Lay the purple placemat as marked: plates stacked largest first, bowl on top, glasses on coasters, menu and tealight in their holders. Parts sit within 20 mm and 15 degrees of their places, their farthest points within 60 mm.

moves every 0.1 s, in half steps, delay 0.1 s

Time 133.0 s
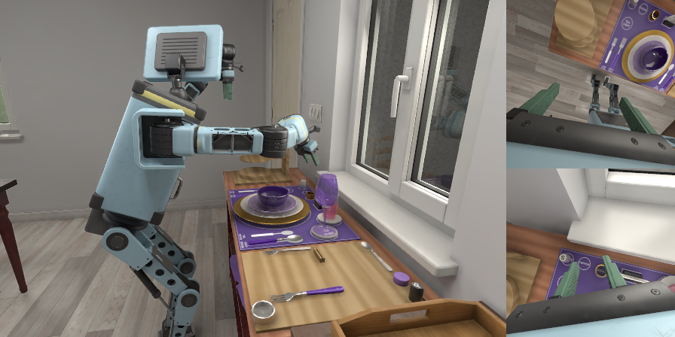C517 R570585559545584530554502416044e517542469 L468515604500600499528499404110e422498654

R514464399499518504500
R513468396499518504500
R515468397497516503500
R515472397497516503500e489480430
R513476396498518502500e485482429
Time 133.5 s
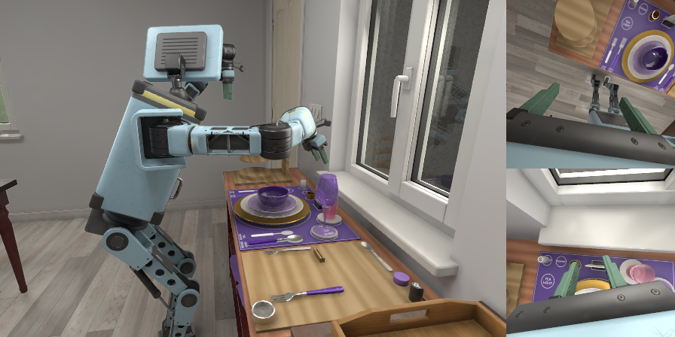C517 R574575531546586522540502408044e515538448 L468515604500600499528499404110e422498654

R513480394498518502500e482488433
R513482394500518502500e478492432
R514486392500518502500
R516490393498518502500
R515492395498518500500
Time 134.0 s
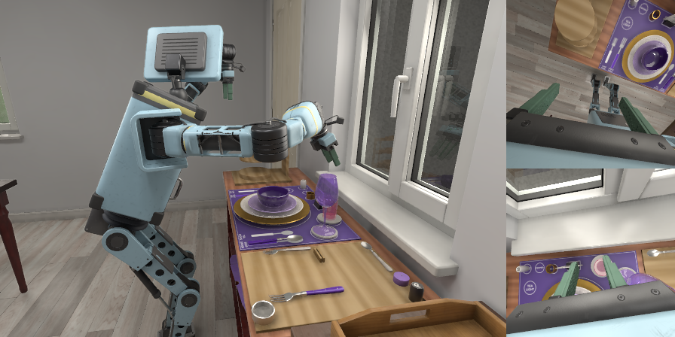C517 R578570502548587513523501403044e509536430 L468515604500600499528499404110e422498653

R514498392498518500500
R514502390498518500500
R516504393500518500500
R516508393500518498500e466500451
R514514392498518498500e467500456
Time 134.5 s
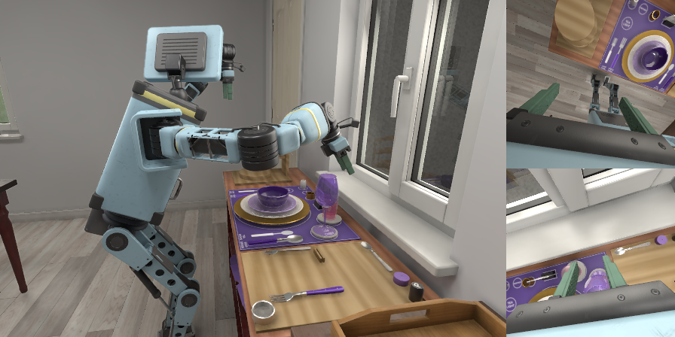C517 R582570472550587504506501400044e501537415 L468515604500600499528499404110e422498654

R514516392498518498500e468504460
R513522394498518498500e471508465
R513522394498518498500
R513526396498518498500
R513528396499516496500
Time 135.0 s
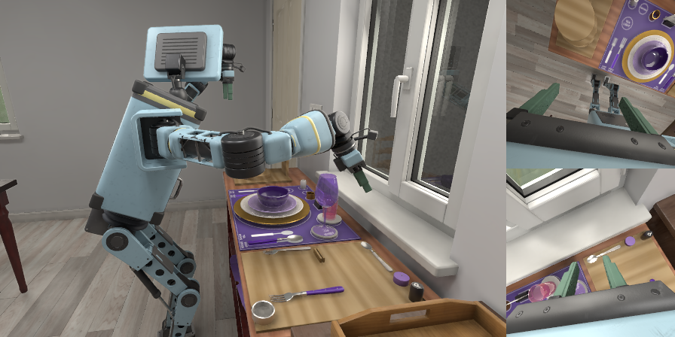C517 R586576443551586494489500401044e492539405 L468515604500600499528499404110e422498653

R512534398499516496500
R514536399501516496500
R514538403501516496500
R511544404499516496500
R512552408499516496500
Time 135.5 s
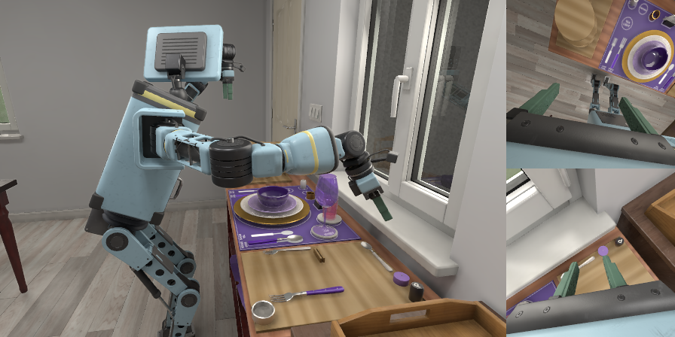C517 R590585416553584487474501403044e487542400 L468515604501600499528499404110e422498653

R511562414499514496500
R509572430499512496500e500514502
R507580448499508496500
R505570470
R499554485500502500500
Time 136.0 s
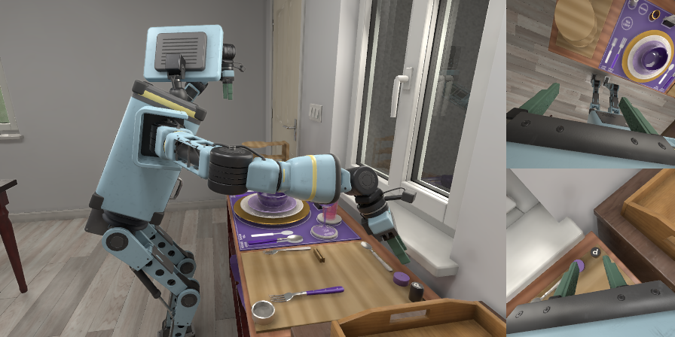C517 R593604397554582480464501407044e488547401 L468515604500600499528499404110e422498654

R499532496
R500514500
hold
hold
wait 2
R507510497
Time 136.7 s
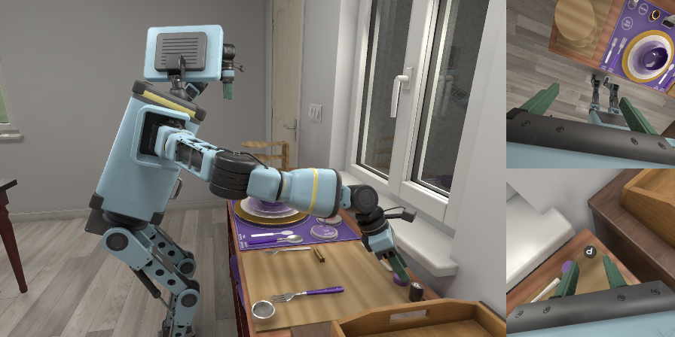C517 R593610396554582480463501407044e488549402 L468515604500600499528499404110e422498653

R513520495
R520530494500500498500
R524536493
R525536491
R523534491498500500500
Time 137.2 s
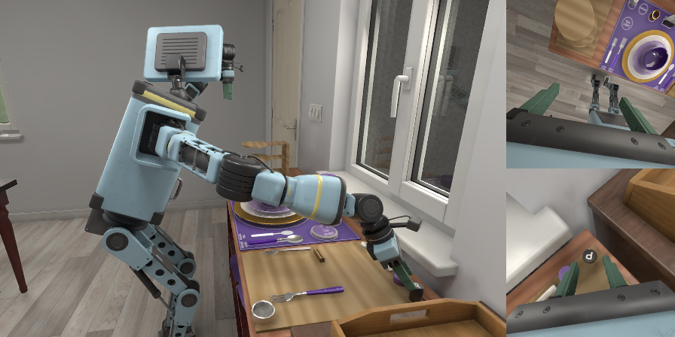C517 R598617394554582480463502407044e494554409 L468515604500600499528499404110e422498653

R520528492
R515522495
R507512497
hold
hold
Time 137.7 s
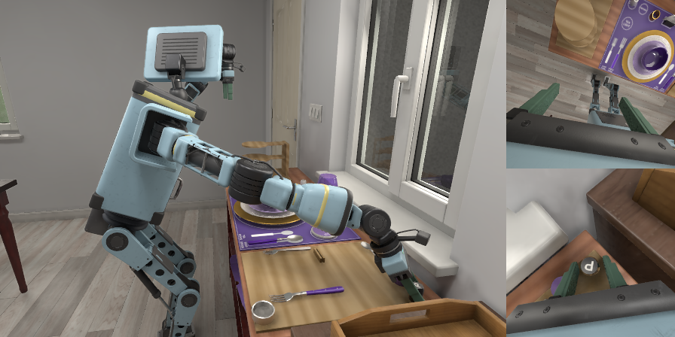C517 R602623393554581480463501407044e498557415 L468515604500600499528499404110e422498653

R500500498500500500477
hold
hold
hold
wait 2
R500480500500500500490
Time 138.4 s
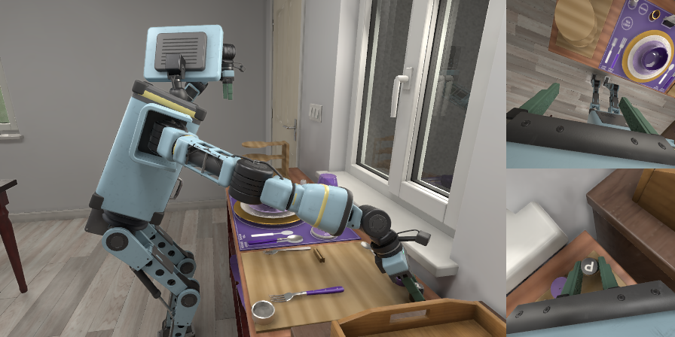C517 R602623392554581480463501407029e498557415 L468515604500600499528499404110e422498653

R500458502
R499434506
R497418516500498500500
R494410536500492502500
R490414555501488504500
